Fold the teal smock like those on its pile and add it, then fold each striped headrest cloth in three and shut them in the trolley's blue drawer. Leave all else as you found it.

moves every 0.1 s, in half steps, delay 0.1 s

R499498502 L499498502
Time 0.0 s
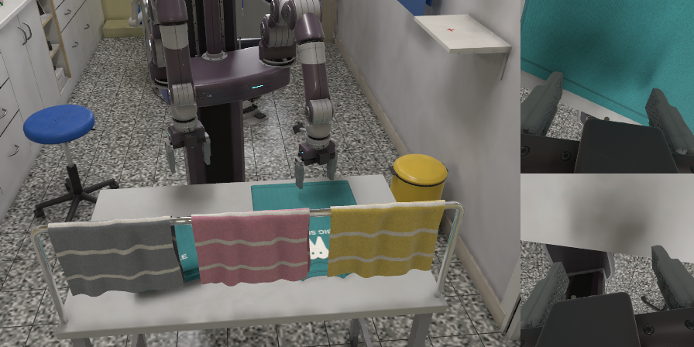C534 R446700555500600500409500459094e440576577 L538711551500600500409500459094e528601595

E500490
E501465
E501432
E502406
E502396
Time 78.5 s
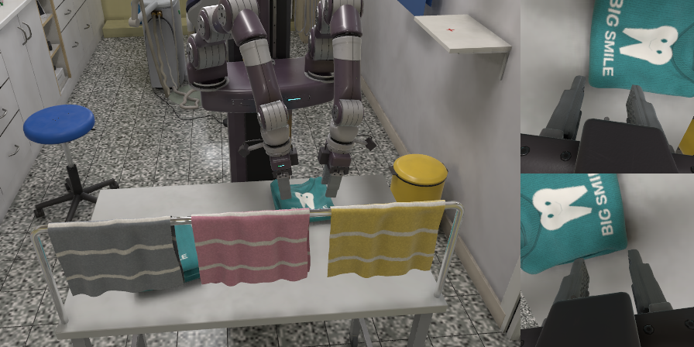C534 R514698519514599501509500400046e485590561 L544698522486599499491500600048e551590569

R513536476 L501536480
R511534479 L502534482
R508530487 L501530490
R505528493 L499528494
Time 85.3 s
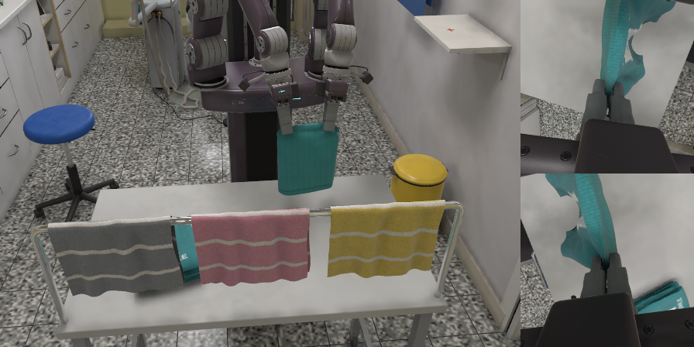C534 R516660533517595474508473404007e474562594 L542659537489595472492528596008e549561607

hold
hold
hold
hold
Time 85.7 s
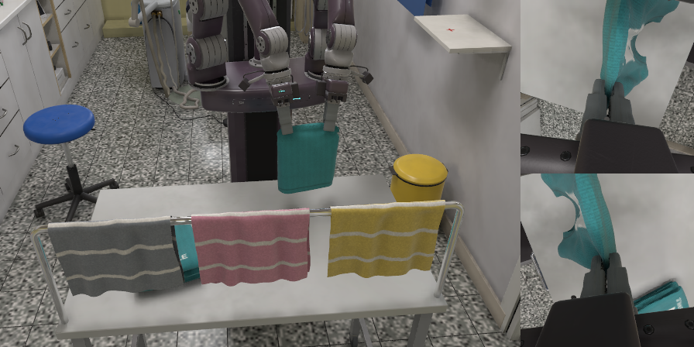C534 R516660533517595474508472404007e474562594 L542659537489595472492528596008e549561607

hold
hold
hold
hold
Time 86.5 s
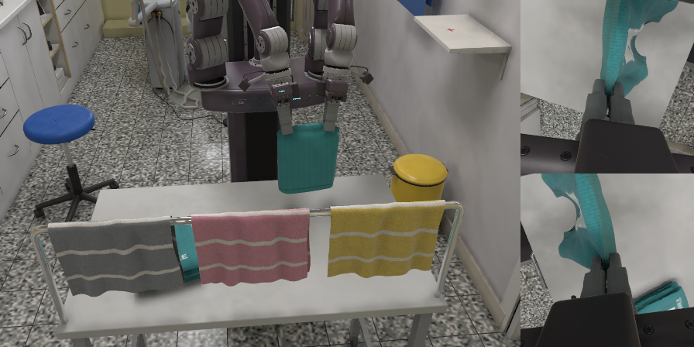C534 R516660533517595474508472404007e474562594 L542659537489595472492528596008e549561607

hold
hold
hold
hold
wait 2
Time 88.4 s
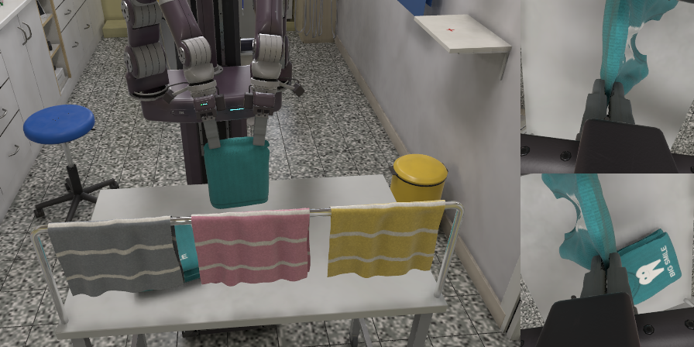C534 R466660516517595474506472404007e426562577 L492659519489595472494528596008e501561589

hold
hold
hold
hold
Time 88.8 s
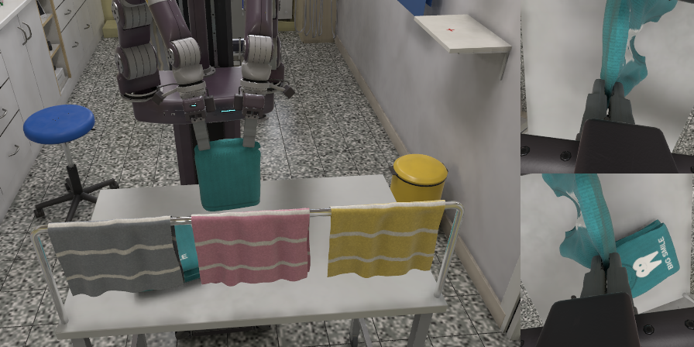C534 R464660515516595473506472404007e424562577 L491659519488595472494528596008e500561588

hold
hold
hold
hold
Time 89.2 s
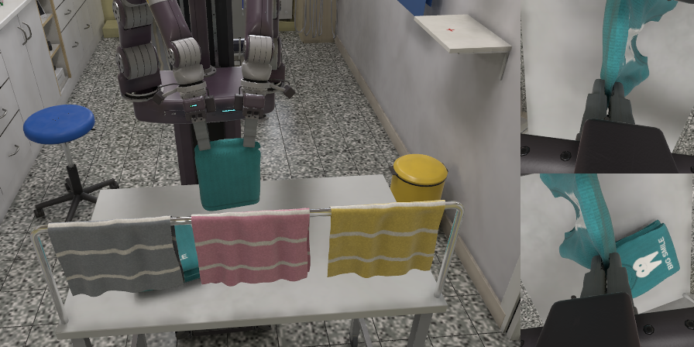C534 R464660515516595474506472404007e424562577 L491659518488595472494528596008e499561588

hold
hold
hold
hold
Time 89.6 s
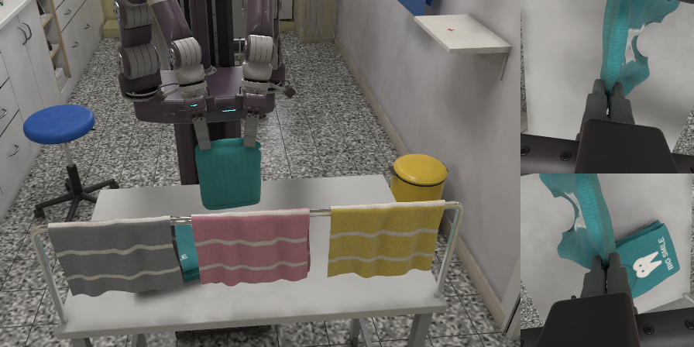C534 R464660515516595474506472404007e424562577 L491659518488595472494528596008e499561588

hold
hold
hold
hold
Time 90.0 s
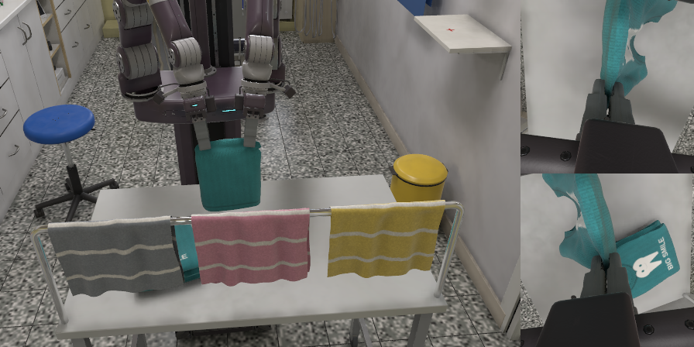C534 R464660515516595474506472404007e424562577 L491659518488595472494528596008e500561588

hold
hold
hold
hold
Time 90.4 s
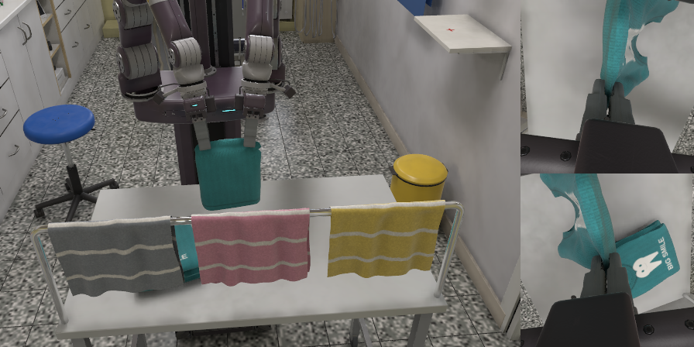C534 R464660515516595474506472404007e424562577 L491659518488595472494528596008e500561588

hold
hold
hold
hold
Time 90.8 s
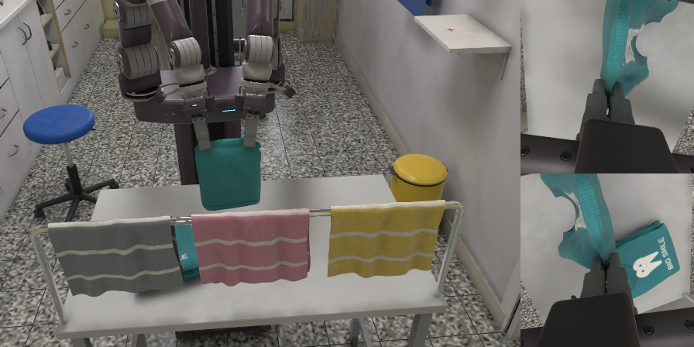C534 R464660515516595474506472404007e424562577 L491659518488595472494528596008e500561588

hold
hold
hold
hold
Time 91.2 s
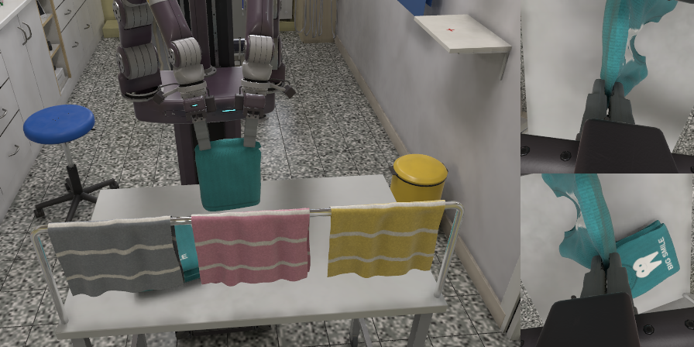C534 R464660515516595474506472404007e424562577 L491659518488595472494528596008e500561588

hold
hold
hold
hold
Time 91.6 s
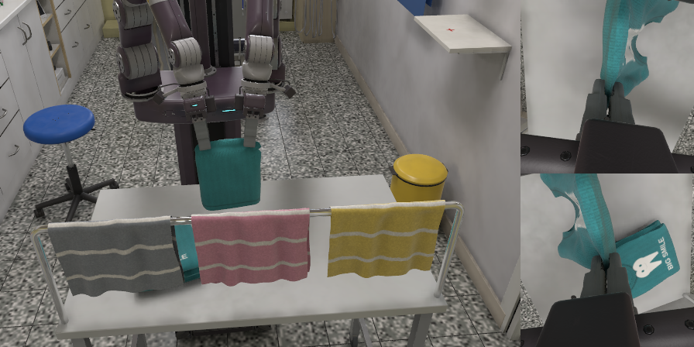C534 R464660515516595474506472404007e424562577 L491659518488595472494528596008e500561588

hold
hold
hold
hold
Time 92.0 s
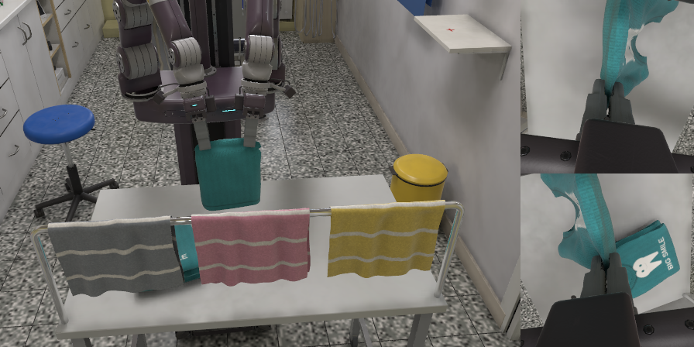C534 R464660515516595474506472404007e424562577 L491659518488595472494528596008e499561588

hold
R490498497500498500500 L490498497500498500500
R481498490500496500500 L481500492500496500500
R474500485500494500500 L473500489500494500500
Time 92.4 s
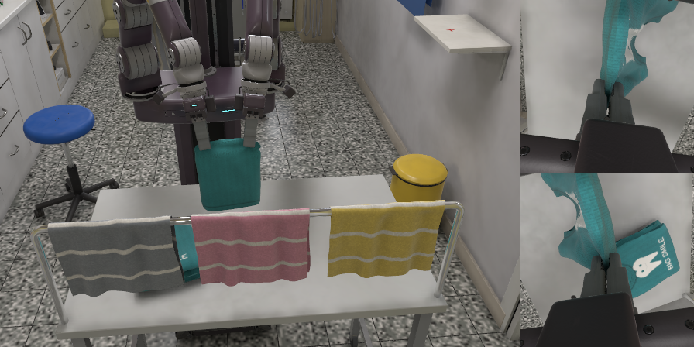C534 R462660514516595474507473404007e423562576 L489659517489595472493527596008e499561587

R470500483498494500500 L467498486498494500500
R466500482498494500500 L463498486498494500500
R462498480500494500500 L462500484500494500500
R459498475500494500500 L458500481500494502500
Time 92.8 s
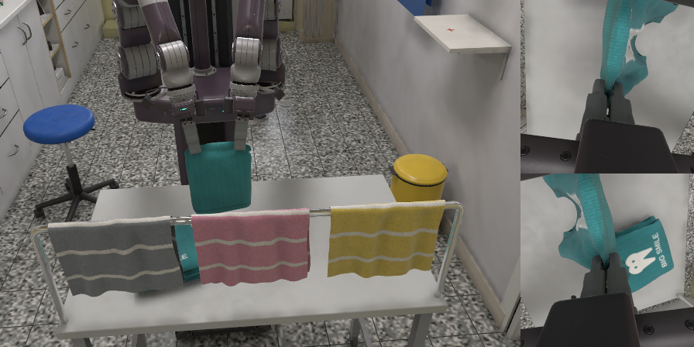C534 R455660510518595475512472405007e421563574 L482659514490595471488527595008e496562584

R455500473500494502500 L454500481498494502500
R453500473500494502500 L452500480498494500500
R451498472498494500500 L450500478500494500500
R451500470498496500500 L450498478500494502500
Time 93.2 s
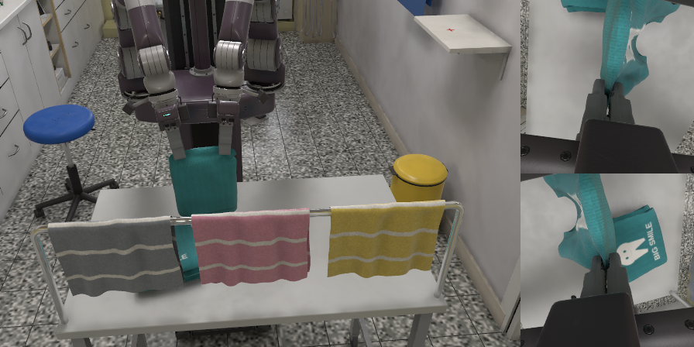C534 R445660503519595476517472405007e417564571 L472660509492595471484527595008e491565579

R451500470500496502500 L450498478498494502500
R451500470500494502500 L450500476498494500500
R451500470498494500500 L450502476500494500500
R453500471498494500500 L452502479500494502500
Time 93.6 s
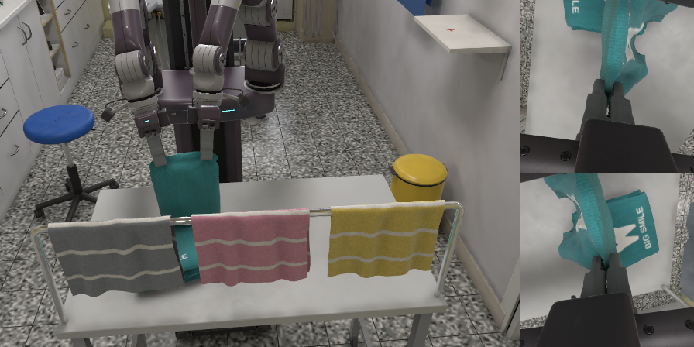C534 R436660497520595477520473406007e413566566 L462660504493595471480528594008e485568575

R457500471498494502500 L454500479498496502500
R459500475500494502500 L458500481498496502500
R462500476500494502500 L462500482498494502500
R466500478498496500500 L466502484500494500500
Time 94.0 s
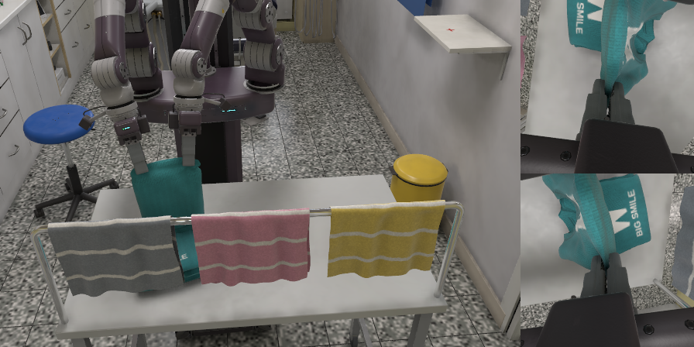C534 R425661490521595478525473407007e410568561 L452661498494595470476528593008e480572570

R470500481498496500500 L470502484500494500500
R474500483500494502500 L473502487500494500500
R479500486500494502500 L479502490498494502500
R487502490498494500500 L487502492498494502500
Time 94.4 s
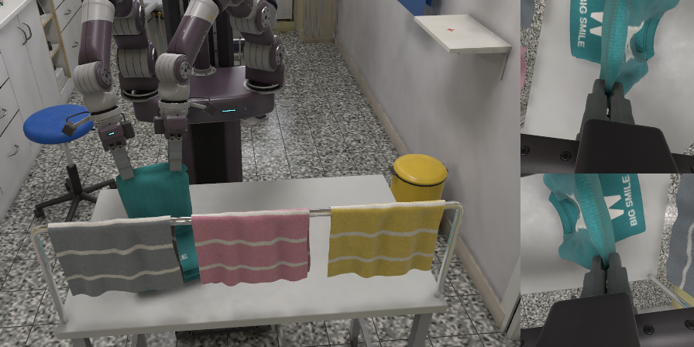C534 R420661486522595478528473408007e407570558 L446661495495595470472527592008e476576567

R492502495498494500500 L495502493500494500500
R498504498 L498506498500496500500
R500506498 L500508498
R502512500 L504512500
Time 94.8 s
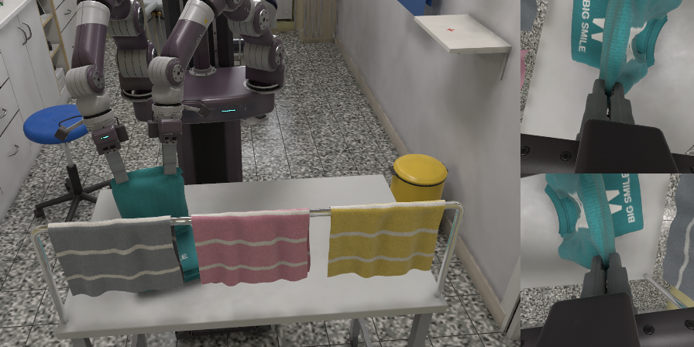C534 R418663484522595479531472409007e406571556 L444663493496595470469528591008e475577566

R502516500 L504516500
R504518500 L504520502
R504518500 L502520500
R502520500 L502518500
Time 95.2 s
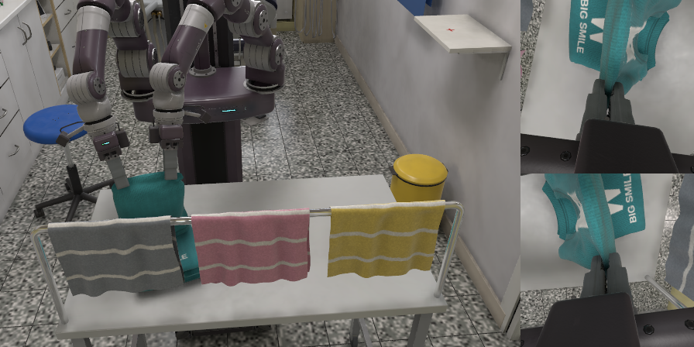C534 R419667484522595479531472409007e406573554 L445667493496595470469528591008e474579564

R502520498 L504518498
R505518492 L507520493
R508518485 L508518483
R511518475 L511518473
